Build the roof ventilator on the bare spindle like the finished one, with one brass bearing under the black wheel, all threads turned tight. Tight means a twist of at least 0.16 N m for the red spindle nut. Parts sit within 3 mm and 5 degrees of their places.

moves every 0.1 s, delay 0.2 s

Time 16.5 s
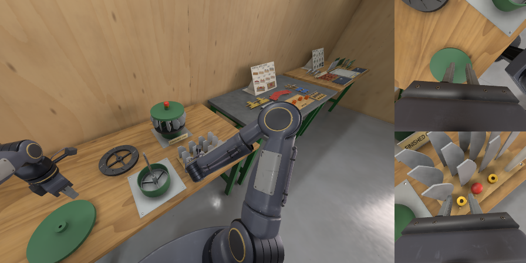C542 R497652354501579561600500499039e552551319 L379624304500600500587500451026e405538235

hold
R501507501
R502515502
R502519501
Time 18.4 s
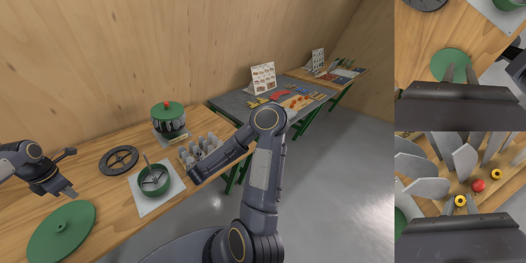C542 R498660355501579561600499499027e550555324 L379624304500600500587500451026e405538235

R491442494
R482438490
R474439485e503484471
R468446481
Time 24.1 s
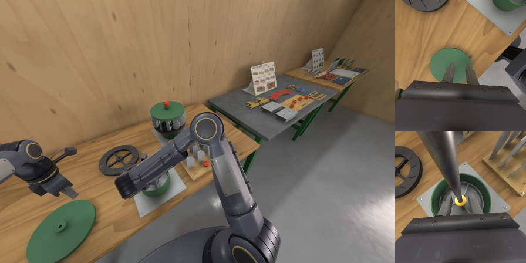C542 R442647338501579562600499499039e505562324 L379624304500600500587500451026e406538235

R520482476495500500500
R539480491491500500500e545482503
R553481508487500500500e567482506
R558484520486500500500e577484502 L502500502500502500534
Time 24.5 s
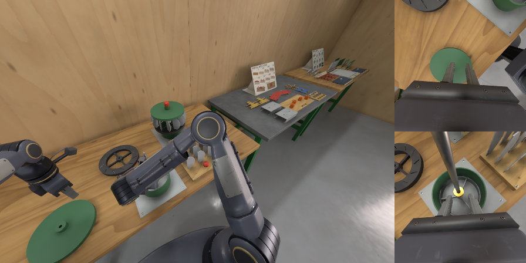C542 R447642331501581558600500499039e513556322 L379624304500600500587500451026e406538235

R560486526485501500500e578487494 L500507513500509500500
R560486527485501500500e574489486 L499516526500518500500
R561485527485500500500e568491478 L498526542500528500500
R560485526485500500500e558493474 L498532553501534500500
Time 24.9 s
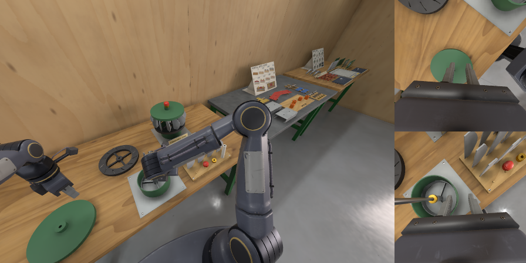C542 R469636339501591541600500498039e544550320 L379626308500600500583500444035e402540240

R559485526486500500500e546496473 L498535558501538500500
R559485526486500499500e536498476 L497535558501539501500
R560485526486500499500e529501481 L497536559501539501500
R557486524486500500500e522504489 L497535556501537500500
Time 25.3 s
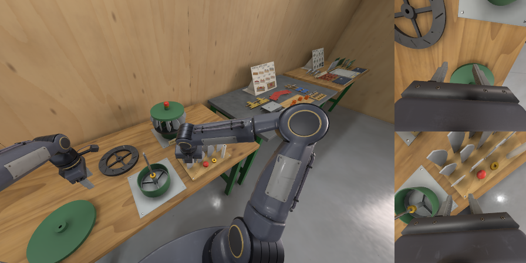C542 R494630349500598521600500499039e565547308 L378639329501600500546499411060e392553262

R547488519488500500500e515505496 L498532541501528500500
R535490514491500499500e510506501 L499527525501517501500
R520494507 L499516510501507501500
hold
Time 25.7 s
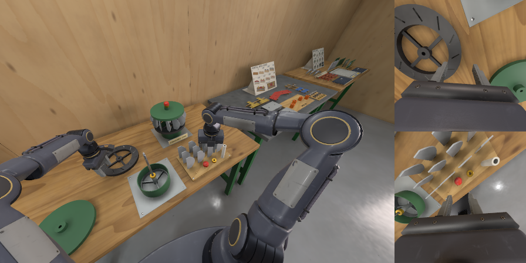C542 R515624358499600503600501498039e572549304 L377654349501600499502499400060e388568277

L499499500501500500500
R499500498500500500500
R500500499
L501501499
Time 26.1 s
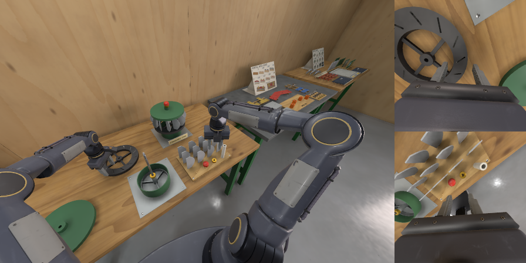C542 R518623360500600501600500499039e572549305 L377656351501600500499500400060e388569279

L501509499
L501518499
L501522499
L500520499
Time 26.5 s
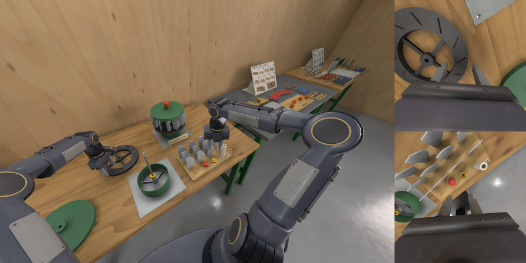C542 R518623360500600500600500498039e572549305 L377659351501600500499500400060e388570280

L500513498
hold
L501499499
L501499500500500500460
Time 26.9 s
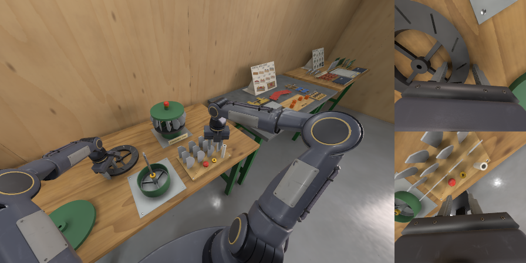C542 R518623360500600500600500498039e572549305 L377666351501600500499500400060e387573281

L500499500500500500460
L500499499500500500460
hold
hold
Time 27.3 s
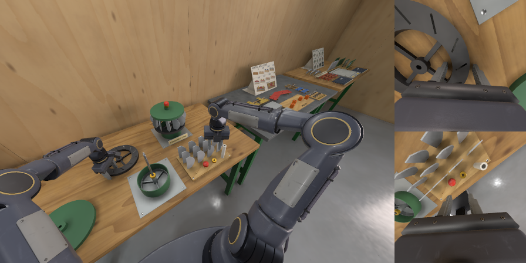C542 R518623360500600500600500498039e572549305 L377666351501600500499500400060e387573281

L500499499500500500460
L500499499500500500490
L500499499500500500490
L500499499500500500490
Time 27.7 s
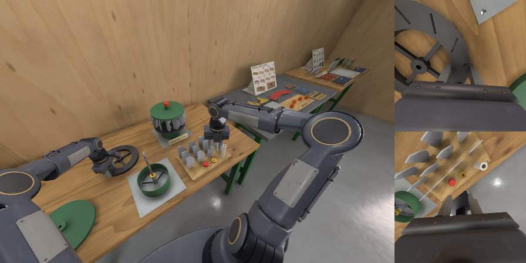C542 R518623360500600500600500498039e572549305 L377666351501600500499500400040e387573281

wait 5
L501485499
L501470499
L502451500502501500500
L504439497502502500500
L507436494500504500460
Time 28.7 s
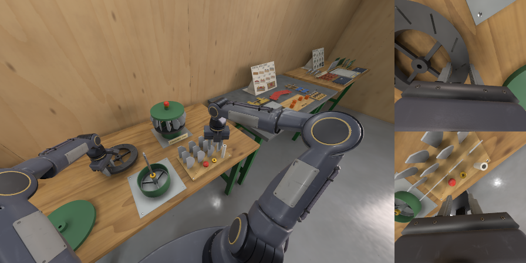C542 R518623360500600500600500498039e572549304 L377655351501600500498500400043e389568278

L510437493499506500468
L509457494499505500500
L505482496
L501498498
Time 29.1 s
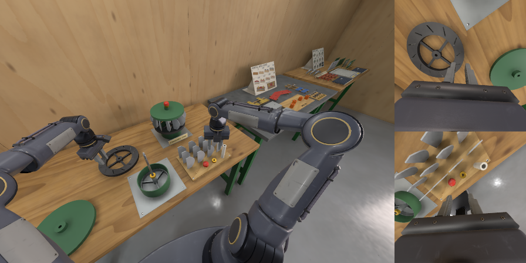C542 R518623360500600500600500498039e572549305 L380631349500600500492500400008e393558272

hold
L498506500500499500540
L495518501500497500540
L493535503500495500540
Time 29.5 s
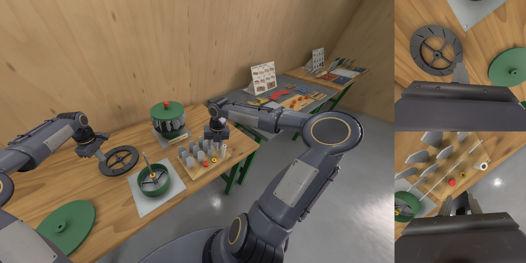C542 R518623360500600500600500498039e572549305 L381631349500600500492500400000e393559272

L492550503500495500540
L494551502500496500540
L496542500501498500538
L499527499
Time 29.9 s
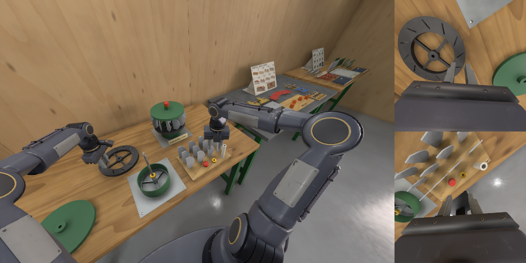C542 R518623360500600500600500498039e572549305 L378649350501600499498499400036e390565277

L500511499
L501502499
hold
L500499499
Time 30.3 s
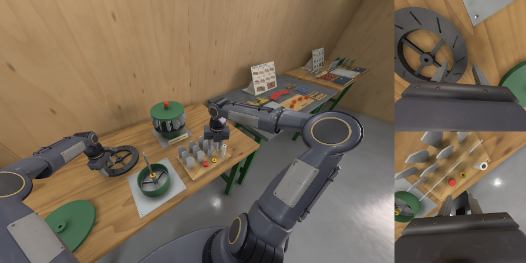C542 R518623360500600500600500498039e572549305 L377656350501600500499500400060e388568278

hold
hold
L499499499
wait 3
L501508499
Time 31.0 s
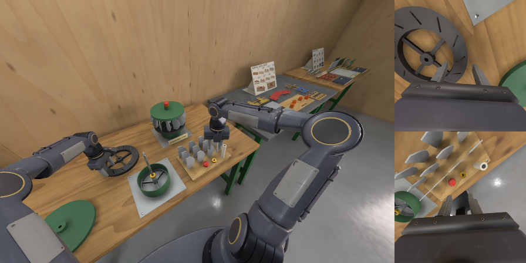C542 R518623360500600500600500498039e572549305 L377656350501600500499500400060e388568278

L501518499
L501524499499500501500
L501521499
L501512499500500500500
hold
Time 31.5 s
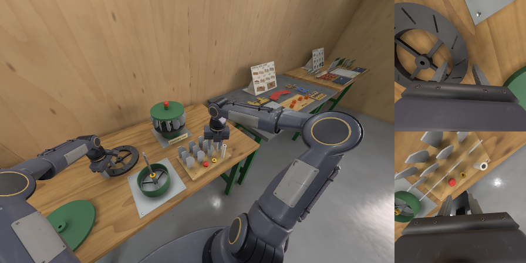C542 R518623360500600500600500498039e572549305 L377664350500600500499500400060e388571281

hold
L501499500500500500460
L501499500500500500460
L500499499500500500460
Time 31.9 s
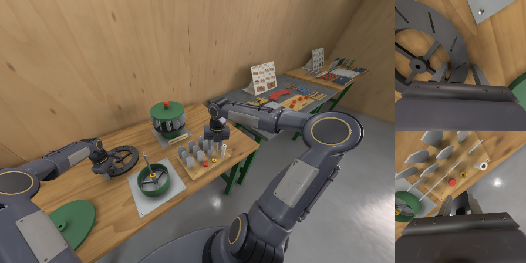C542 R518623360500600500600500498039e572549305 L377666350500600500499500400060e387572281

L500499499
L500499499500500500460
L501499499500500500490
L501499499500500500490
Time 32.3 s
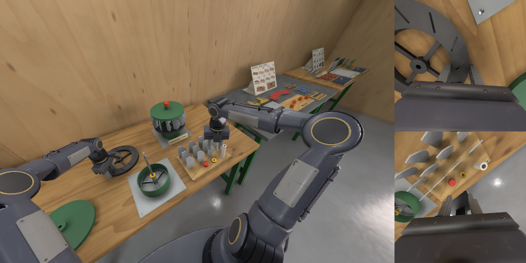C542 R518623360500600500600500498039e572549305 L377666350500600500499500400040e387572281

L500499499500500500490
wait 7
L501486499
L501470499
L502451500502501500500
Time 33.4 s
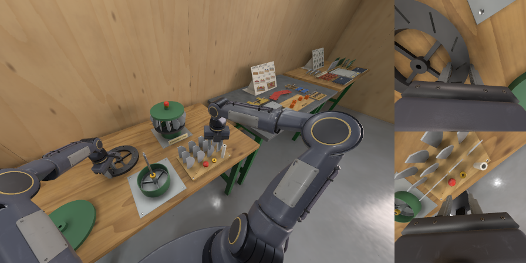C542 R518623360500600500600500498039e572549305 L377666350500600499499499400040e387572281

L504440498502502500500
L507434496501504500500
L510434494501505500500
L514437491501508500500
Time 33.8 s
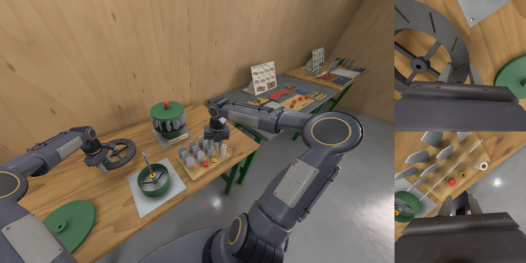C542 R518623360500600500600500498039e572549304 L379642349500600499496499400040e391562275

L520437488501510500500
L526440484501514500500
L531444481501517500500
L536449477501519500500
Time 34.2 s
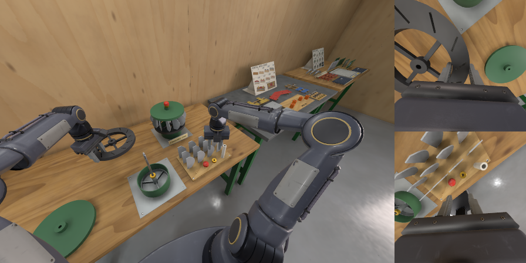C542 R518623360500600500600500498039e572549305 L386617344500600499481499402040e396552267

L540456474501520500500
L546464472501522499500
L550473469501522499500
L552488468501522499500
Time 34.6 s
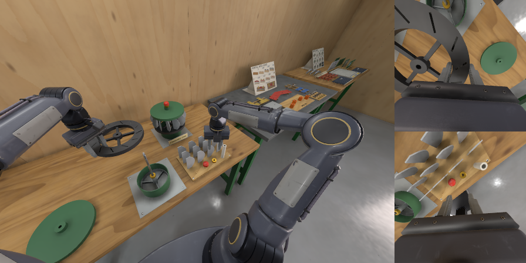C542 R518623360500600500600500498039e572549305 L403599334500600499453499412040e402544256

L550501469501519499500
L538510476500514499500
L524513485500508499500
L511510493501504499500
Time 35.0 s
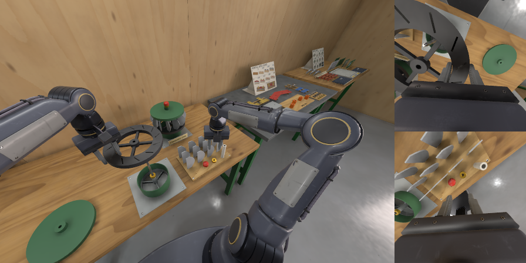C542 R518623360500600500600500498039e572549305 L422598322499600499431499428040e406539246

hold
hold
hold
L500499499501500498500
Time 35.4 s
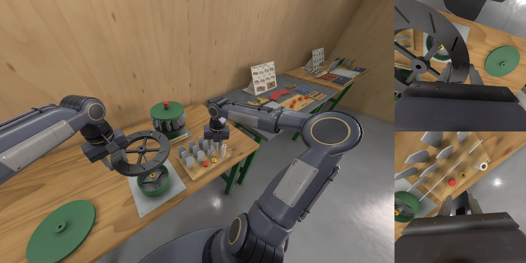C542 R518623360500600500600500498039e572549305 L425601321499600499428499430040e406539245

L499501499
L499503499500500498500
L500505500
L500505500
L500504499
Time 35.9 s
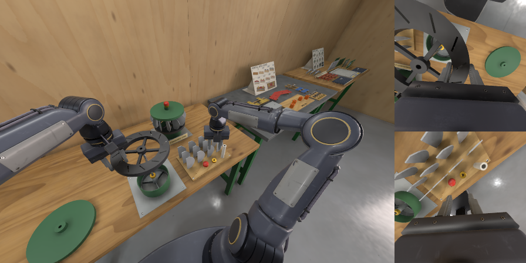C542 R518623360500600500600500498039e572549305 L424602321501600499428500430040e406539245

L500504499
L500504499
L500505499
L500505499
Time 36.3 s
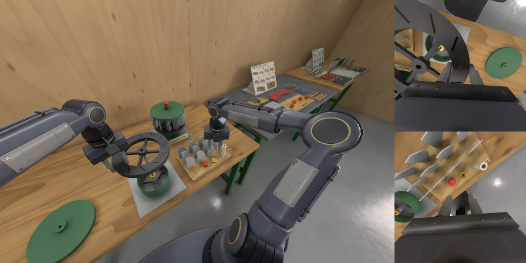C542 R518623360500600500600500498039e572549305 L424604321501600499428500430040e406539245

L500504499
hold
hold
hold
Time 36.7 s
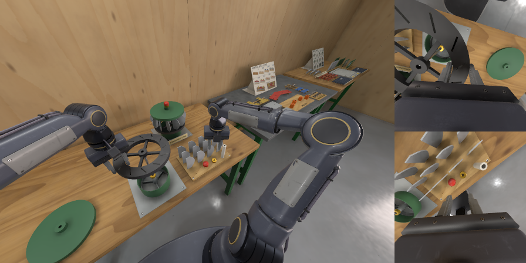C542 R518623360500600500600500498039e572549305 L424606321502600500428501430040e405539245

hold
L501498498
L501499498
L501501499
L500504499
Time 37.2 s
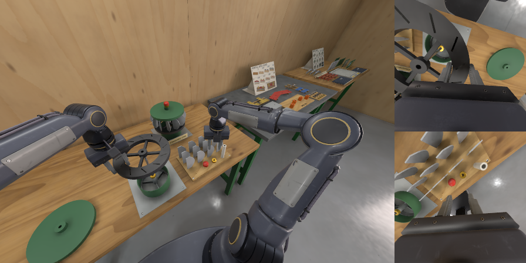C542 R518623360500600500600500498039e572549305 L425606321501600499428500430040e406539245

L500503499
L500501499
hold
hold
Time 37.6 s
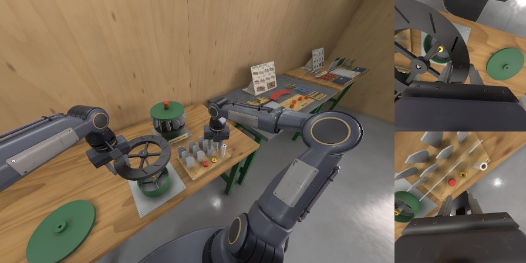C542 R518623360500600500600500498039e572549305 L425608320501600499428500430040e405539246

hold
L500508499
L500519499
L500527499
L500527499
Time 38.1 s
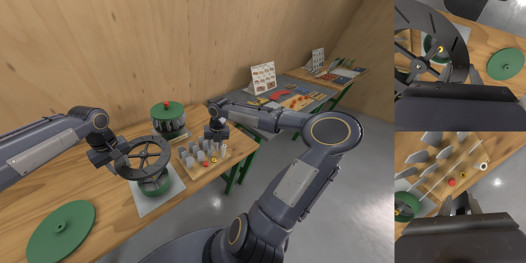C542 R518623360500600500600500498039e572549305 L425611321501600499428500430040e405540247

L500528499
L500528499
L500528499
L500528499
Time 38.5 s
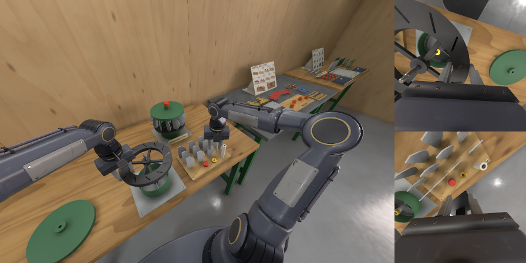C542 R518623360500600500600500498039e572549305 L425623321501600499428500430040e403541250

L500528499e492508512
L500527499
L500525499
L501522499
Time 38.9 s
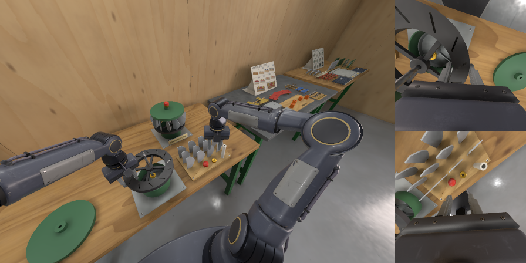C542 R518623360500600500600500498039e572549305 L425635321501600499428499430040e401544255

L501517499
L501512499
L500505499
L500501499
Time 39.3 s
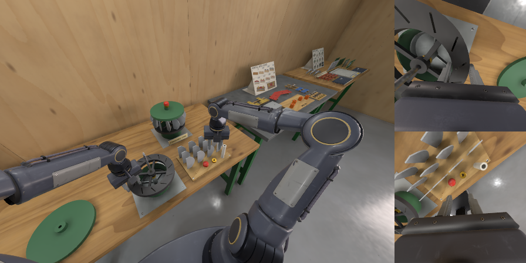C542 R518623360500600500600500498039e572549305 L425644320501600499428499430040e400546258

hold
hold
L501499499500500500520
hold
hold
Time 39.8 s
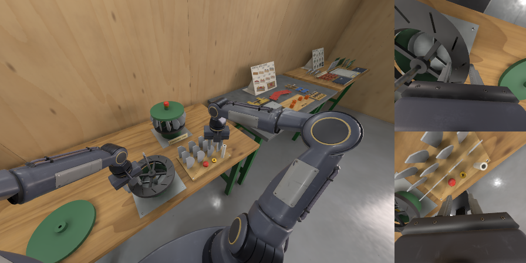C542 R518623360500600500600500498039e572549305 L425646320501600499428500430040e400546259

L500499499
hold
hold
hold
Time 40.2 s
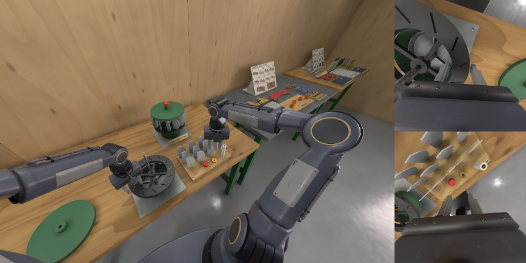C542 R518623360500600500600500498039e572549305 L425646321501600499428499430057e400546259

hold
hold
hold
L500500499
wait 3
L500486499
L497472500501497500500
L484467503501482500500
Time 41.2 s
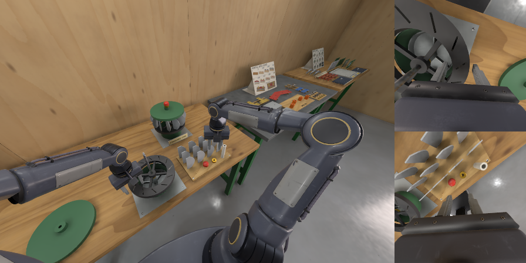C542 R518623360500600500600500498039e572549305 L425645320501600498428500430060e400546258

L469470507500464500500
L458477509499452500500
R501500501501499500500 L455484510500448500500
R510501509504491500500 L453487510500446500500
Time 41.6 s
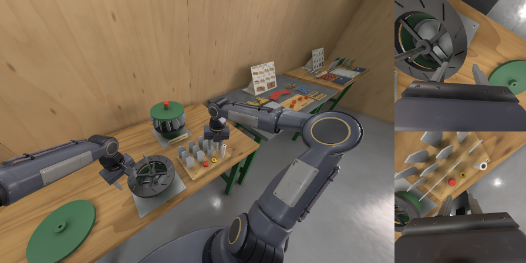C542 R518623360500600500600500498039e572549305 L416633323501600499456500410060e401543252

R521503519509482501500 L453488510500446501500
R533505530514472503500 L455489510500448501500
R538507535517466504500e522505483 L457489510500450501500
R531511528514472504500 L464490508500458500500
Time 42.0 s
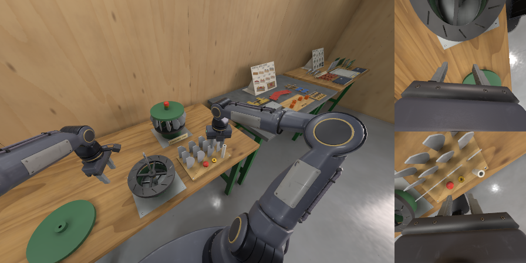C542 R524625365498600509599500516039e576549301 L397628327501600500531500405060e401544254

R518515517508484503500 L474493506500469500500
R507511507504492502500 L485496502500483500500
R502504501 L494499500
L499499498500500501500
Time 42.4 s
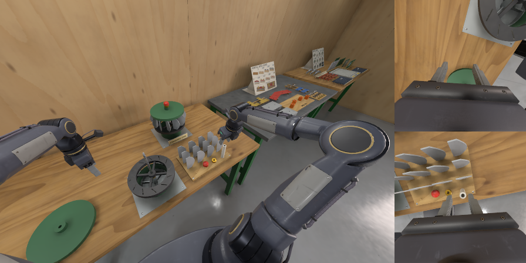C542 R535630376488597522588500548039e583553299 L383624331501600500576499435060e399545257

hold
L501499499500500500500
hold
hold
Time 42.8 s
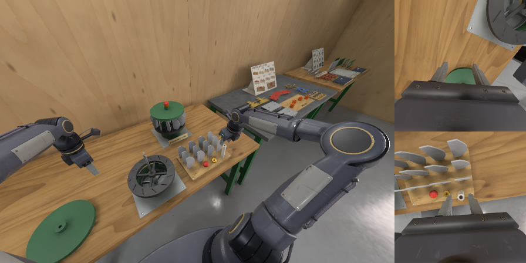C542 R535630376487596523587500549039e583552298 L383624331501600500577500436060e400545257

R499499499
hold
R499499498
hold
hold
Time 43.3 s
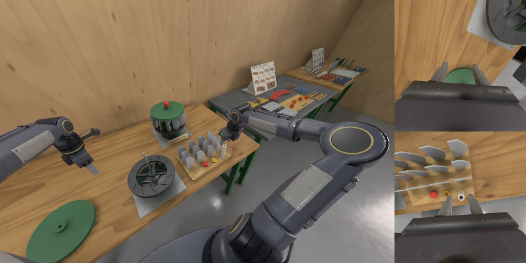C542 R535630376487596523587500549039e583552298 L383624331501600500577499436060e400545257

hold
R501510500
R502521501
R501526500
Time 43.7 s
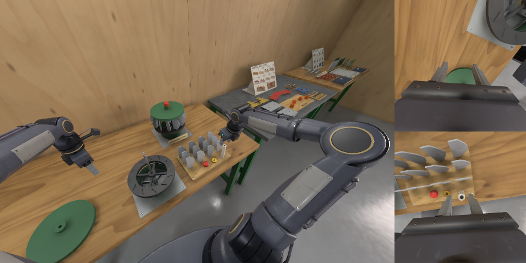C542 R535631376487596523587500549039e583553299 L383624331501600500577499436060e400545257

R500523499
R500515498
hold
hold
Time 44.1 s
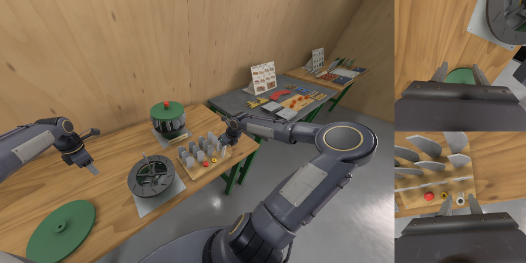C542 R535641376487596523587500549039e584556302 L383624331501600500577499436060e400545257

R500499499500500499461
hold
R500499499500500500500
hold
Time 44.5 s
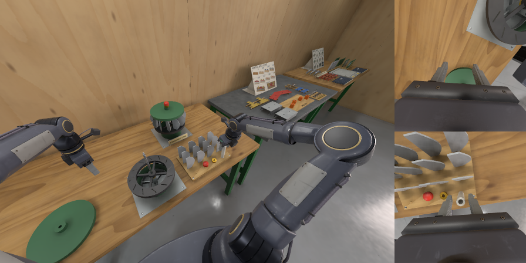C542 R535641376488597523587499549039e584556303 L383624331501600500577499436060e400545257

hold
hold
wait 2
R500486500e500498497
R499472499e498493492
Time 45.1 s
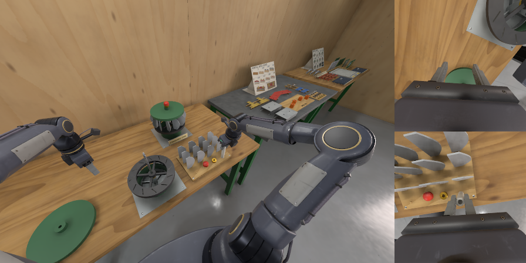C542 R535641376487597523587500549019e584556303 L383624331501600500577499436060e400545257

R491459495e492487488
R480453490500499500500e487485488
R465458485500497500500e485486493
R454466480500496500500e484489500
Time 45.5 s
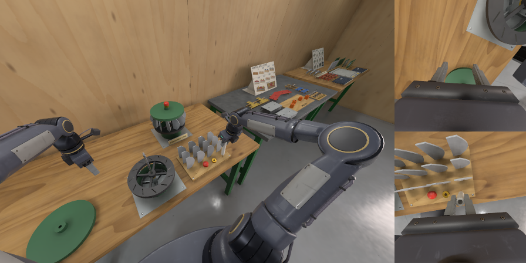C542 R533629375487597523587500549019e581551298 L383624331501600500577499436060e400546257

R448472477500496500500e485492505
R448473476500496500500e485496509
R448472477500495500500
R449473477499495500500
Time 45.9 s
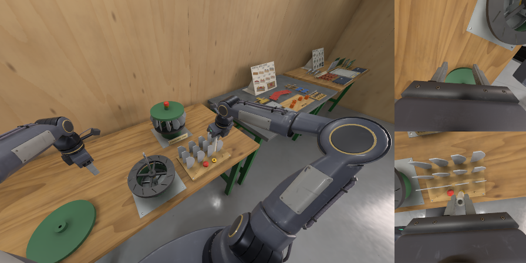C542 R514615367487597522585499553019e575547299 L383624331501600500577499436060e400545257

R448473477499496501500
R447473477500496501500
R448473477500496500500e473504525
R448472477500496500500e469504527
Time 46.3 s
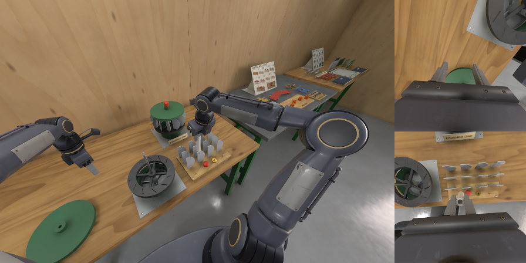C542 R492604358485597521581500559019e566547306 L383624331501600500577499436060e400545257

R449473477500496501500e464504524
R448472477500495501500e459503520
R448473477501495500500e453503517
R448473477501496500500e449503513
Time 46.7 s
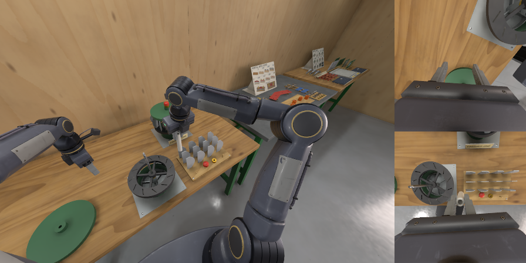C542 R470593349484597520577500563019e551548316 L383624331501600500577499436060e400545257

R449474477500496500500
R453476479500496501500
R464486483500497501500
R478497489501498501500
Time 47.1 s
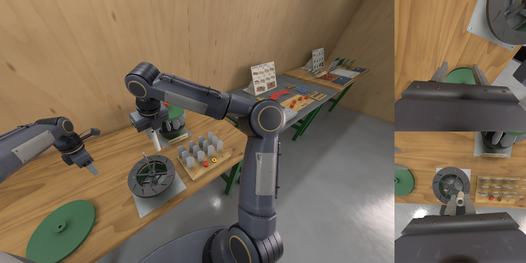C542 R449582341483597518573500568019e530549319 L383624331501600500577499436060e400545257

R491502495
hold
hold
R501499499
